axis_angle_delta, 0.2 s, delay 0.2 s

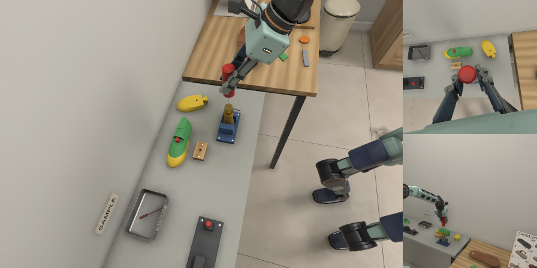R 602 -218 1036, 50 -9 -86, -19 -98 0, 30. Camera 665 185 1472, 4 -51 -86, -99 11 -11

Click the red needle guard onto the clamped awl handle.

position: 0.0 -0.7 -5.7; rotation: -0.51 -0.62 -0.60 0.8; gripper: 0.0
